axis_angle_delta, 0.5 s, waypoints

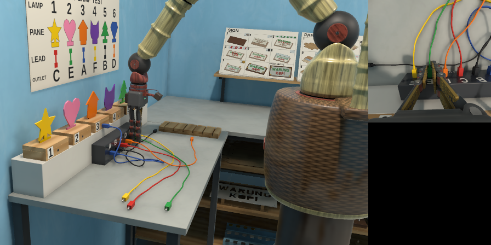R 686 -40 46, 2 0 -100, -2 100 0, 12. Base. Camera 206 1171 471, 23 -94 -27, -97 -25 6

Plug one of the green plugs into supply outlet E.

position: -0.2 -0.1 0.2; rotation: -0.57 0.82 -0.04 0.1; gripper: 2.2
base: 0.0 0.0 0.0
